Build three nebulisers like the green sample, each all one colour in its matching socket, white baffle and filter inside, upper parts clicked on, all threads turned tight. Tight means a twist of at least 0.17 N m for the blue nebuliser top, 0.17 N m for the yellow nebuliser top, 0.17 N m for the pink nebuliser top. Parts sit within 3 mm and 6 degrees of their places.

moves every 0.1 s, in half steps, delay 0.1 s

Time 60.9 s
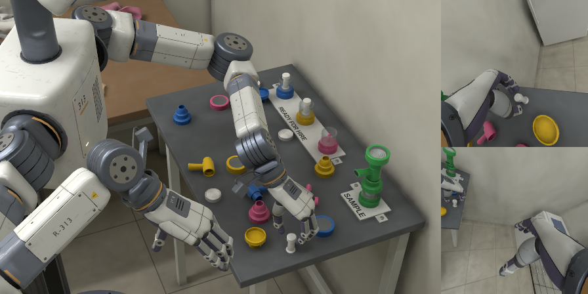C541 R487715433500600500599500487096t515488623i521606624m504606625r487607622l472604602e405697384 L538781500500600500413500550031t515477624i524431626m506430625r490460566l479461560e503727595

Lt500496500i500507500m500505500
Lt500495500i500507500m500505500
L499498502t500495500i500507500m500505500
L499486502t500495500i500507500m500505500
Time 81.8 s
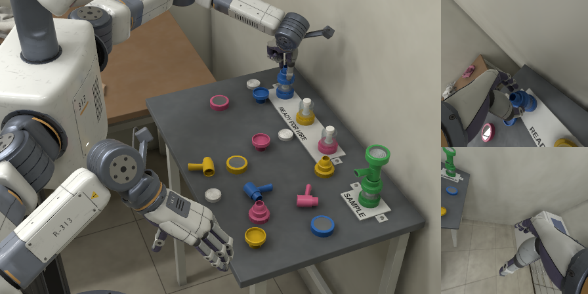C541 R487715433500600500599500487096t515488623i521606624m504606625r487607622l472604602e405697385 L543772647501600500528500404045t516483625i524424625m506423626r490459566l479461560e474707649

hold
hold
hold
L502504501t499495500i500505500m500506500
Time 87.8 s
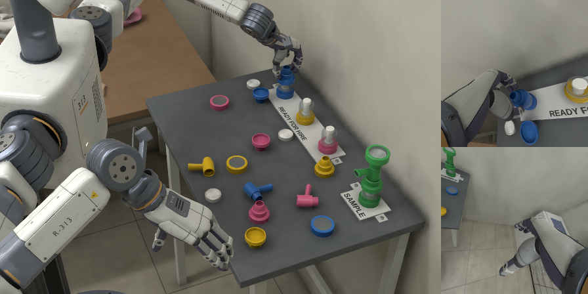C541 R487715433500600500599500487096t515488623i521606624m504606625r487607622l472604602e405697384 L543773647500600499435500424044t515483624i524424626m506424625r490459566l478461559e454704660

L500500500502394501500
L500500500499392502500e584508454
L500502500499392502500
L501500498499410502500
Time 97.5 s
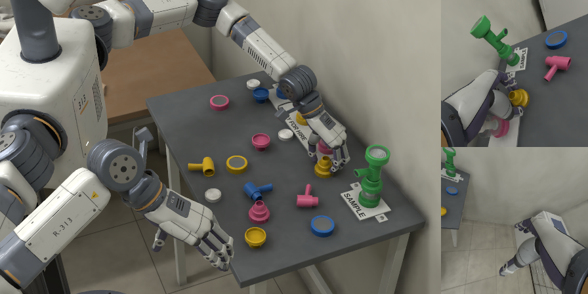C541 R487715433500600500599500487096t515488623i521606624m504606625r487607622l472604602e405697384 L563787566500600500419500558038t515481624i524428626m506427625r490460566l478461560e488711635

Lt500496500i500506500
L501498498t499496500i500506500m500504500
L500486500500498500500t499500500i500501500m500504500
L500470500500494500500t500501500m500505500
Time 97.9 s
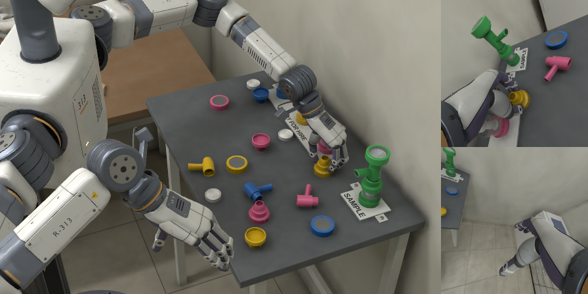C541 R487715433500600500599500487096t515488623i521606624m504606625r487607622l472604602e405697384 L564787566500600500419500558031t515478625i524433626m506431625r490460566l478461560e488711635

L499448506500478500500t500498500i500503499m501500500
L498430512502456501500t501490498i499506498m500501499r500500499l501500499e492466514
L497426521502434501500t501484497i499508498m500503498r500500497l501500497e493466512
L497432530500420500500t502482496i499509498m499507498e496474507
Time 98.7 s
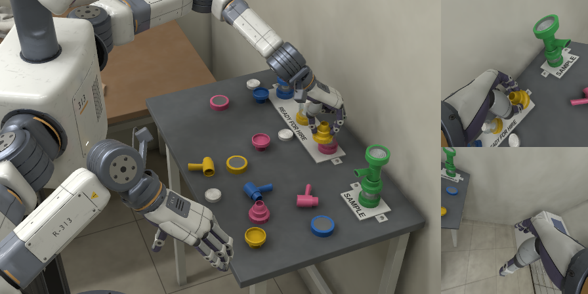C541 R487715433500600500599500487096t515488623i521606624m504606625r487607622l472604602e405697384 L562764577501600499403500476028t515477624i525434626m506433625r490460561l479461555e487702638

L489478563502412501500
L489486567501412503500r500499497l500499498
L488492569501412503500e513494485
L489494567501414503500
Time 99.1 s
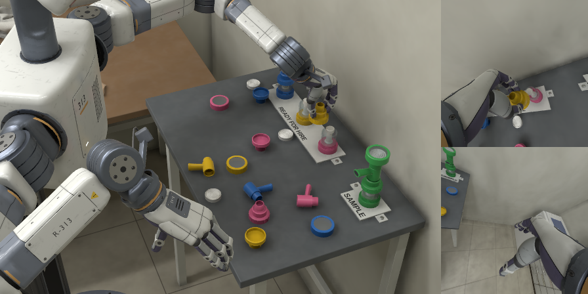C541 R487715433500600500599500487096t515488623i521606624m504606625r487607622l472604602e405697384 L560760590501600499433500426028t515477624i525434626m506433625r490459558l479460553e489702635

L489496567502412501500r500499498l500499498
L489498567501412503500
L488500569501412503500e511504485
L488504569499414502500r499499499l500499499e513488485
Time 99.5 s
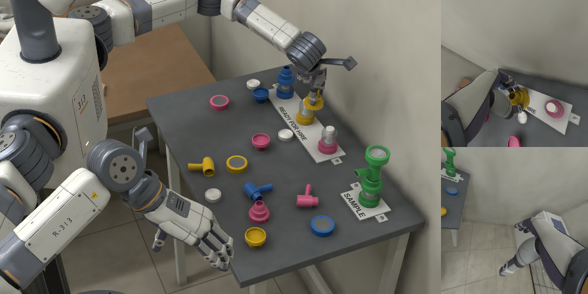C541 R487715433500600500599500487096t515488623i521606624m504606625r487607622l472604602e405697384 L558759602500600500479500402028t515477624i525434626m506433625r490459557l478459551e491703633

L488514569500422500500e508480491
L489524567502434501500e507490492
L492530546502458501500
L496532523
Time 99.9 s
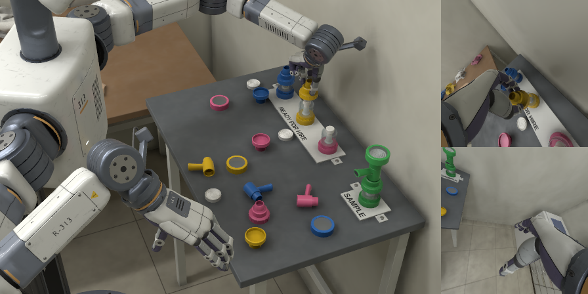C541 R487715433500600500599500487096t515488623i521606624m504606625r487607622l472604602e404697384 L555763616500600500531500405028t515477624i525434626m506433625r490458556l478458551e492701631

L499520506500496500500
hold
hold
hold
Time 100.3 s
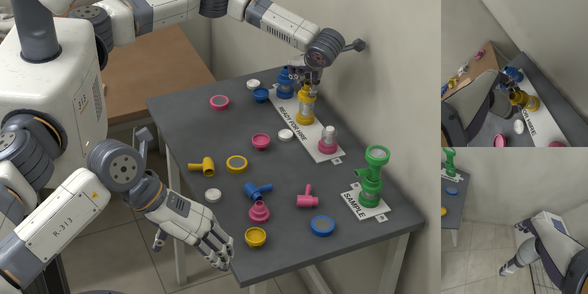C541 R487715433500600500599500487096t515488623i521606624m504606625r487607622l472604602e405697385 L555766617500600500533500406028t515477624i525434626m506433625r490458556l478458551e492702631

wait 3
L500500500503500499500
L503502499505500499500
L503506499506500497500
L501510498
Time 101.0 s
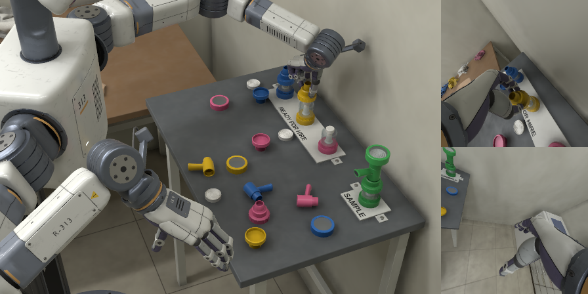C541 R487715433500600500599500487096t515488623i521606624m504606625r487607622l472604602e405697384 L555766617500600502533502406028t515477624i525434626m506433625r490458556l478458551e493703630

L500512500
L500512500
L500512500
L501512498
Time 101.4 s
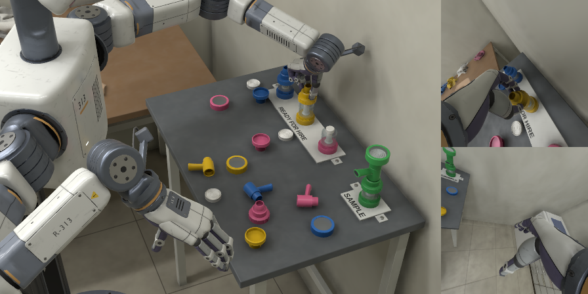C541 R487715433500600500599500487096t515488623i521606624m504606625r487607622l472604602e405697384 L556768617501600504533503406028t515477624i525434626m506433625r490458556l478458551e493704630

L500512500
L500512500
L500512500
L500512500
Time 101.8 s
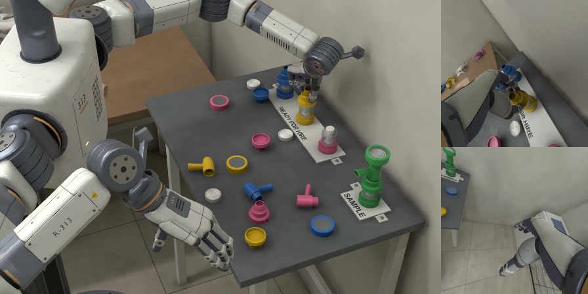C541 R487715433500600500599500487096t515488623i521606624m504606625r487607622l472604602e405697384 L556771617501600504533503406028t515477624i525434626m506433625r490458556l478458551e493705629

L500510500
hold
hold
L500502500500524500500t503481495i497511496m500507497r500499500
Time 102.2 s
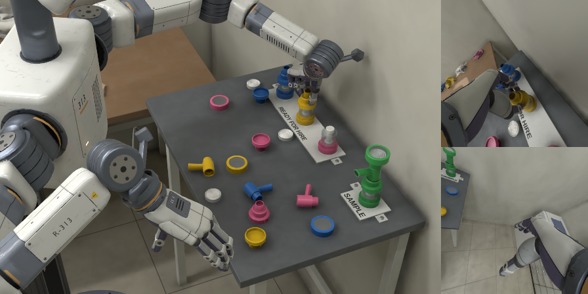C541 R487715433500600500599500487096t515488623i521606624m504606625r487607622l472604602e405697384 L556772617501600504533503406028t515477624i525435626m506433625r490458556l478458551e493706629

L500502500500548500500t504479495i497513496m500509497
L500502500500576500500t503479494e467480546
L499504502500594500500
L499504502500604500500t501478494m500507497
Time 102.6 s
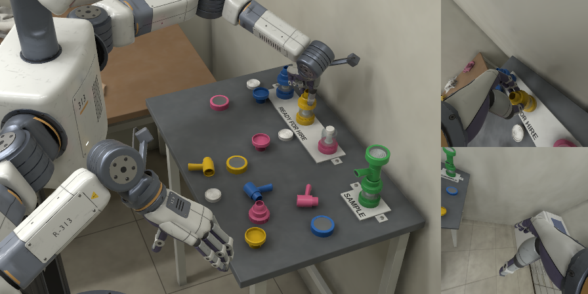C541 R487715433500600500599500487096t515488623i521606624m504606625r487607622l472604602e405697385 L556772617503600503497503400027t517477624i523434626m506434625r490457556l478458550e487703638

L499504502500606500500
L502502501500608500500e425490567
L500502500500608500500
L500504500500608500500
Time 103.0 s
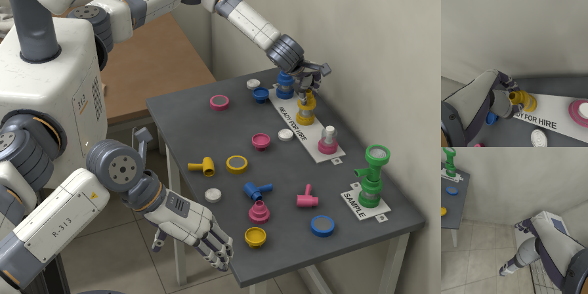C541 R487715433500600500599500487096t515488623i521606624m504606625r487607622l472604602e405697385 L556772617504600501432503427027t517477624i524434626m506434624r490457556l478458550e473701650

L499504502500606500500t499479494
Re499500502 L499504502498598499500e444494533
L499504502498588499500
L501504503500578500500
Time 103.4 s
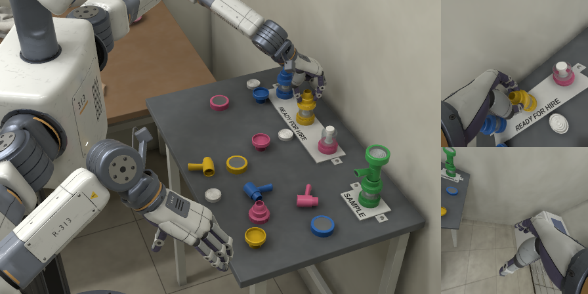C541 R487715433500600500599500487096t515488623i521606624m504606625r487607622l472604602e404697385 L556773617503600498401503488027t516476624i524434626m506433625r490457556l478458550e462700657

L501504503499570502500
L501504503499564502500
L500504504498562499500
L502502504500564500500
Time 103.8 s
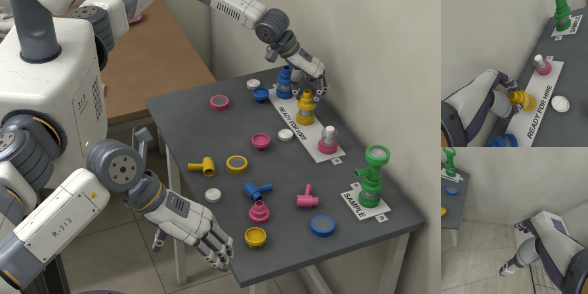C541 R487715433500600500599500487096t515488623i521606624m504606625r487607622l472604602e405697384 L556773617502600497405502530027t515476624i524434626m506433625r490457556l478458550e460700658

L502502504499566502500e519524488
L502502501499570502500e528538484
L501504503499582502500
L499504502499594502500
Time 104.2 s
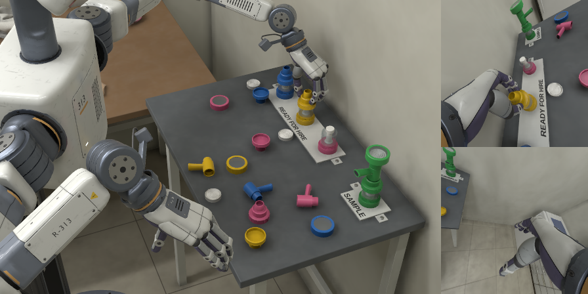C541 R487715433500600500599500487096t515488623i521606624m504606625r487607622l472604602e405697384 L556773617501600497431502573027t515476624i524434626m506433625r490457556l478458550e466706655

L500504500499604502500
L502504501499604502500
L502502501499576502500
L500502500499536502500
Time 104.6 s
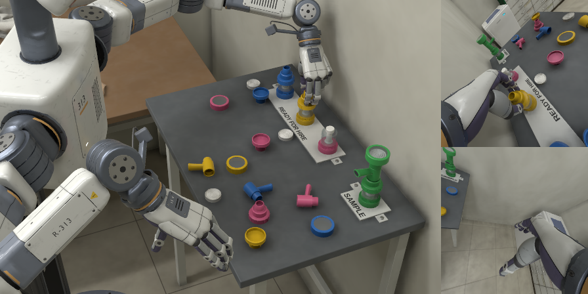C541 R487715433500600500599500487096t515488623i521606624m504606625r487607622l472604602e405697385 L556773617499600497492503600027t515476624i524434626m506433625r490457556l478458550e480711643

hold
hold
hold
hold
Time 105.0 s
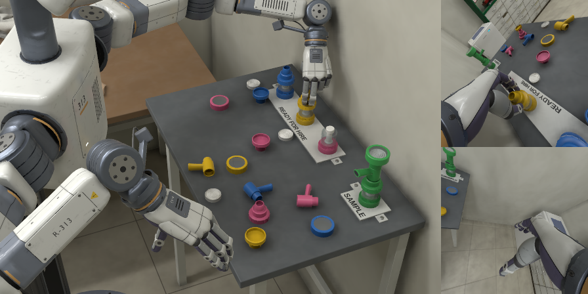C541 R487715433500600500599500487096t515488623i521606624m504606625r487607622l472604602e405697384 L556773617498600497501503600027t515476624i524434626m506433625r490457556l478458550e482711642

L502500501t500488498i499508498m500505499
L502498501t500498500i500501500m500501500
Lt500502500i500498500m500498500
L500498500500496500500t500503500i500496500m500496500
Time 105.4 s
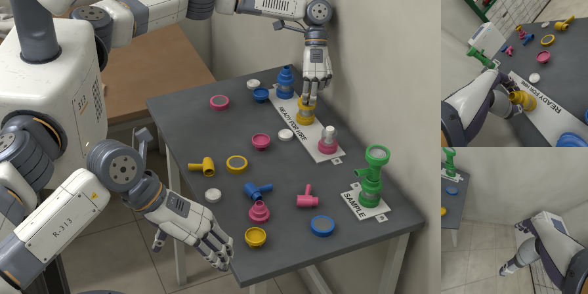C541 R487715433500600500599500487096t515488623i521606624m504606625r487607622l472604602e405697384 L556773617498600497501503600030t515478625i524433626m506432625r490457556l478458550e482711642

L500498500500478500500t500507500i499490500m500492500r500501501l500501501
L499498502500454500500i499490499m500492500r500501502l501503503
L498500503501426498500t500503500i500494499m500495500r500502506l500501504
L499500502501408498500r500501504l501501506
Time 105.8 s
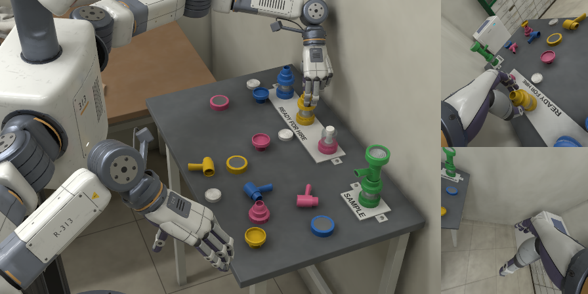C541 R488715433500600500599500487096t515488623i521606624m504606625r487607622l472604602e405697385 L556773617498600497480502598045t515484624i523423625m506424625r490458557l478460552e474710648

L498498499501404498500t500499500i501501500l501501505e426472552
L499496497500410500500r500502503l500500503
L501498498500418500500r500502503l500500502
L501500498500424500500r500501503l500500502
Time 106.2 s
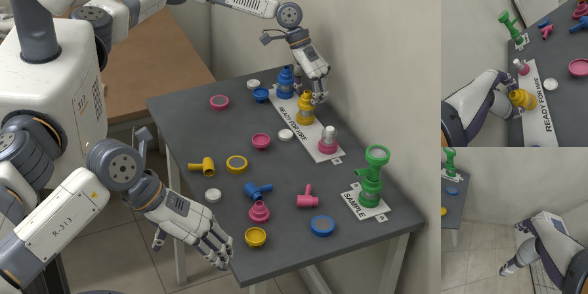C541 R487715433500600500599500487096t515488623i521606624m504606625r487607622l472604602e405697384 L556772617500600498431501573045t515483624i524424625m506423625r490460562l478461558e464706655

L500500500500428500500
L498500499500430500500r500499501
L500500500500430500500r500499501
L501500498501428498500r500499501
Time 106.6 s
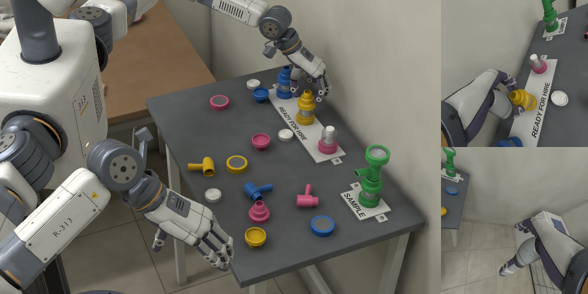C541 R487715433500600500599500487096t515488623i521606624m504606625r487607622l472604602e405697384 L555772617500600498405501531044t515483624i524424625m506423625r490461565l478461559e460704658

L503498499501424498500
L502498501500410500500r500500501
L503498502500398500500
L502500501502392501500
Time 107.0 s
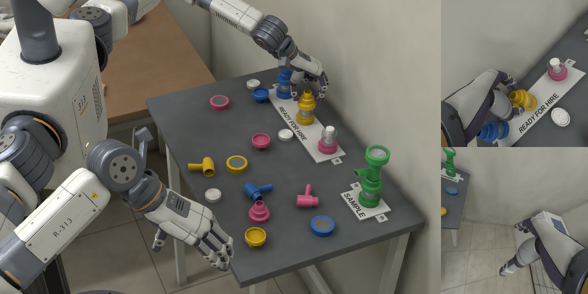C541 R487715433500600500599500487096t515488623i521606624m504606625r487607622l472604602e405697384 L555772617501600499404501471044t515483624i524424625m506423625r490460566l478461560e465705655

L503500499502392501500
L500502500501392503500e577512442
L500500500499392502500
L500500500499392502500e574510432
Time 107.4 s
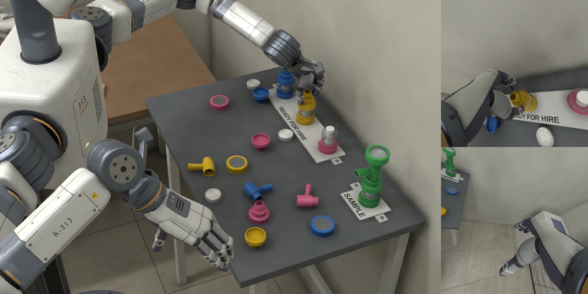C541 R487715433500600500599500487096t515488623i521606624m504606625r487607622l472604602e405697384 L556772617502600500441501419044t515483624i524424625m506423625r490460566l478461560e476707648

L498502499500394504500
L501500498500392504500
L499502497499406502500
L499500497499444502500
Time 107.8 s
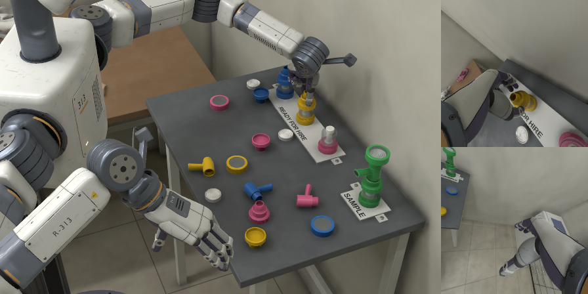C541 R487715433500600500599500487096t515488623i521606624m504606625r487607622l472604602e405697385 L556772617501600500510500400044t515483624i524424625m506423625r490460566l478461560e489710635

hold
hold
hold
L500504500t500496500i500503500m500503500
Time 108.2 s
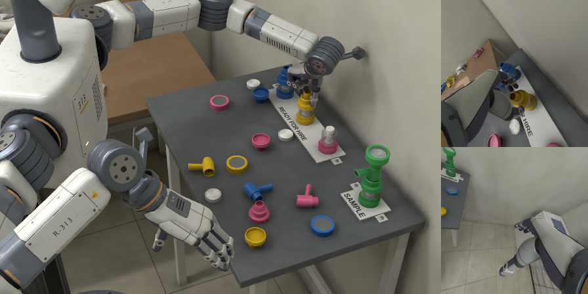C541 R487715433500600500599500487096t515488623i521606624m504606625r487607622l472604602e405697385 L556772617500600500534500406044t515483624i524424625m506423625r490460566l478461560e492712630

L502506501t500495500i500505500m500505500
L502506501t500495500
Lt500495500i500504500m500505500
Lt500496500i500504500m500504500
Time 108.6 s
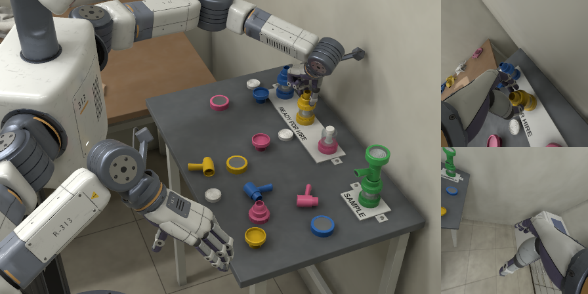C541 R487715433500600500599500487096t515488623i521606624m504606625r487607622l472604602e405697384 L556773617500600500534500406036t515479625i524428625m506428625r490460566l478461560e492712630

L498500499500504500500t500496500i500504500m500504500
L498500499500522500500t500501500i500504500m500499500
L500500500500546500500t500498499i499500500m500501500e481484529
L501500503501574498500t500490498i499503499m500504499r500500499l501500499
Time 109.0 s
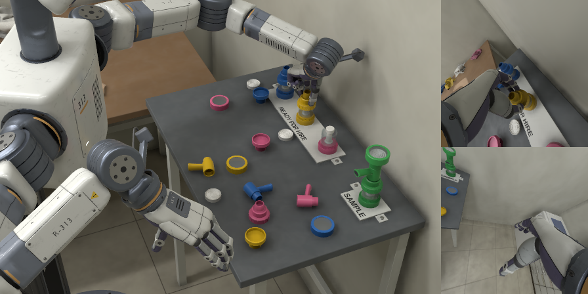C541 R487715433500600500599500487096t515488623i521606624m504606625r487607622l472604602e404697385 L556773617500600500528500404031t516477625i524432625m506430625r490460566l478461560e491712631

L499500502500594500500t500483496i499506499m500507498r500500497l501500497
L497500501500604500500t499486497
L499500502500606500500t499485496m500508497r500500497e432482567
L499500502500608500500t499483496i499507498m500509497r500500497l501500498
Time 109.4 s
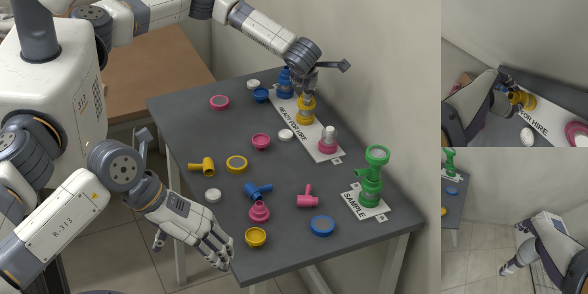C541 R487715433500600500599500487096t515488623i521606624m504606625r487607622l472604602e404697385 L556773617500600500462500407028t517475624i524433625m506430625r490460563l479461557e479708645

L499500502500606500500t499481495i499508498m500510497l501499498
L500500500498606499500t499479494i499509497m499511496r500500497l501499498
L500500500498606499500r500500497l500500498
L499500502498600499500t500480494l500500498e447486532
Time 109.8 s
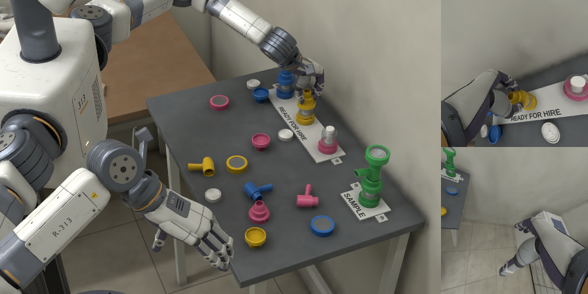C541 R487715433500600500599500487096t515488623i521606624m504606625r487607622l472604602e404697385 L556773617499600500411499455027t516474624i524434625m506431625r490460560l479460555e466706655

L501500503498590499500i499507498r500499497l500500498
L501500503498584499500
L501500503498576499500
L501500503498572499500r500499499l500499499e499494502
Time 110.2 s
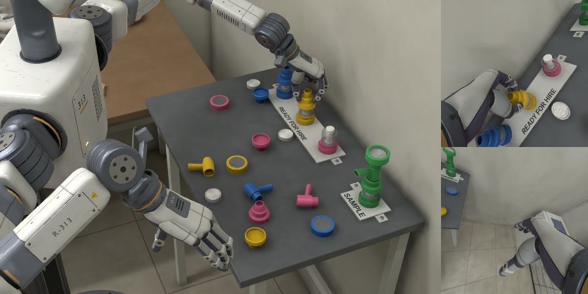C541 R487715433500600500599500487096t515488623i521606624m504606625r487607622l472604602e405697384 L555773617499600500401499515027t516474624i524434625m505431625r490459557l479460552e460704658

L501500503498572499500
L503500502500572500500
L502500501500574500500t499480494r499499499l500499499e524522486
L502500501500580500500
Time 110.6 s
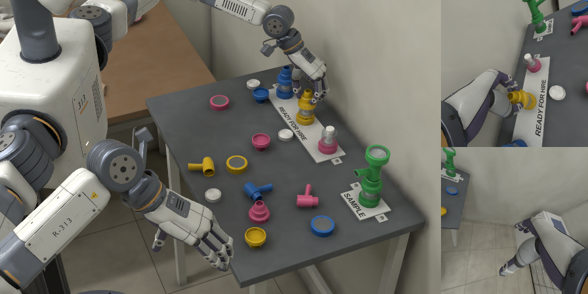C541 R487715433500600500599500487096t515488623i521606624m504606625r487607622l472604602e405697384 L555773617499600500416499555027t516474624i524434625m505431625r490459557l478459551e462704657

L502500501498590499500t498487497i499504499m501508498r499499499
L502500501500600500500r500499500
L501502498500606500500t499484496i499506499m501509497
L501500498500590500500t499482495i499507498m500510496r500499500
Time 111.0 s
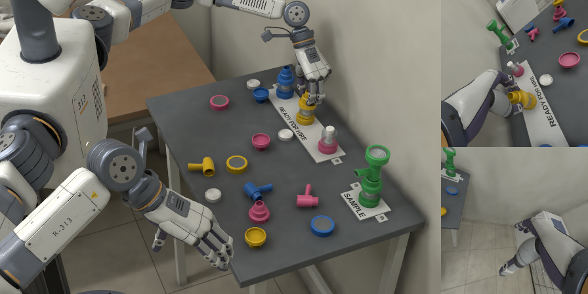C541 R487715433500600500599500487096t515488623i521606624m504606625r487607622l472604602e405697384 L556773617500600500469500595028t515475624i524433625m506430625r490458556l478458551e475711648

L501500498500552500500t500480494i498508498m500511496
hold
Lt500482495i499506499m500510497
L499500502t499486496i499504499m500508497
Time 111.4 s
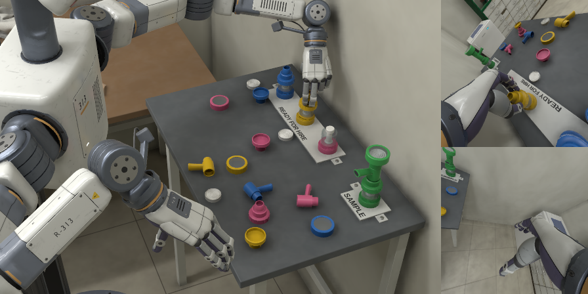C541 R488715433500600500599500487096t515488623i521606624m504606625r487607622l472604602e405697385 L556773617500600500501500600027t515474624i523434625m507430625r490457556l478458551e480712643

hold
Lt499489498i499504499m500507498
Lt500496499i500502499m500503499
L499498502t500501500i500499500m500499500
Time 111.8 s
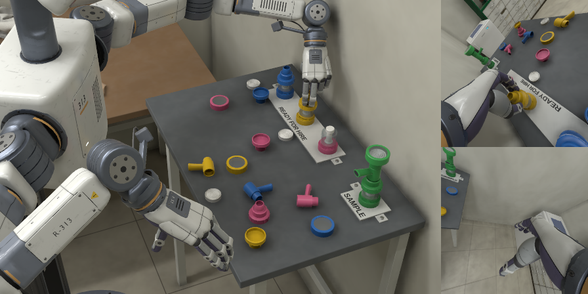C541 R487715433500600500599500487096t515488623i521606624m504606625r487607622l472604602e405697384 L556773617500600500500500600028t515475624i523433625m507430625r490457556l478458551e480712643

Lt500503500i500497500m500497500
L500498500500498500500t500504500i500495500m500495500
L501498498500480500500t500507500i500491500m500493500r500501502l500501501
L501498498500458500500i500493500m500496500r500502506l501502505
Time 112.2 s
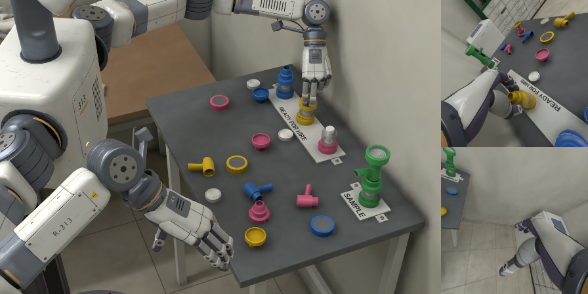C541 R487715433500600500599500487096t515488623i521606624m504606625r487607622l472604602e405697384 L556773617500600500500500600034t515478624i524430625m507427625r490457556l478458551e480712643

L499500502500430500500t500503500m500499500r500501504l500502504
L499500502500408500500r500501503l501502506
L499500502500402500500r500502504e430472550
L498498499498408499500l501500504
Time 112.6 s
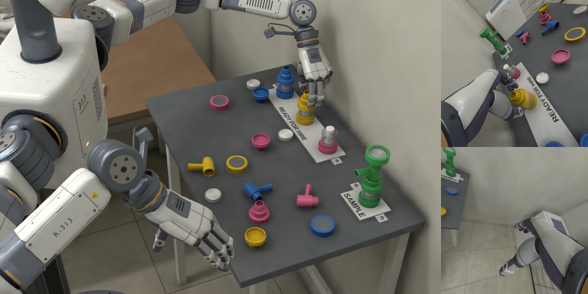C541 R487715433500600500599500487096t515488623i521606624m504606625r487607622l472604602e405697384 L556773617499600501458499591044t515483624i524423625m507423625r490459561l478461555e470711651

L499498497499414497500r500501503l500500502
L499498497498420499500r500500502
L500500500498424499500
L500500500500426500500r500499501
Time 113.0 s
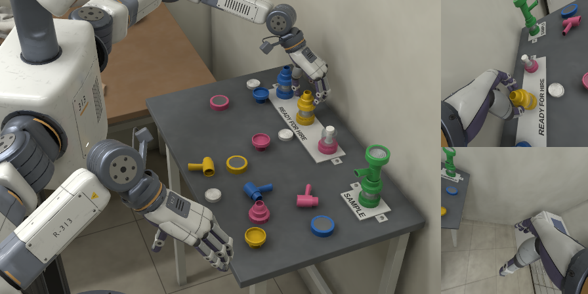C541 R487715433500600500599500487096t515488623i521606624m504606625r487607622l472604602e405697384 L556773617500600500411500546044t515483624i524423625m507423625r490461565l478461559e460705658

L500500500500424500500
L503498499500422500500
L502498501500414500500
L502500501500402500500
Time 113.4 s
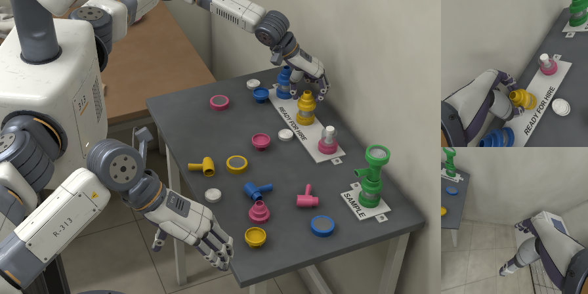C541 R487715433500600500599500487096t515488623i521606624m504606625r487607622l472604602e405697384 L555773617499600500400499497044t515483624i524423625m507423625r490460566l478461559e462706657

L502500501501396498500
L503500499501394498500
L503500499502392501500
L500500500501392503500
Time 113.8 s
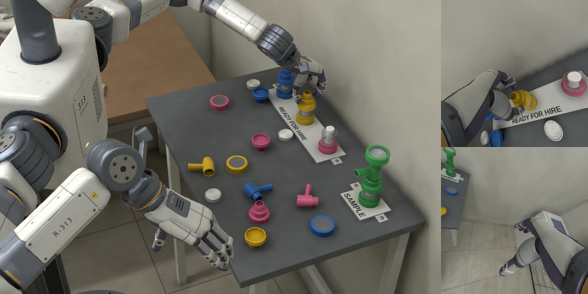C541 R487715433500600500599500487096t515488623i521606624m504606625r487607622l472604602e405697384 L556772617501600499426500433044t515483624i524423625m507423625r490460566l478461559e473709650

L500502500501390503500e574512434
L498502499501390503500
L500500500501392503500
L498500499499394502500
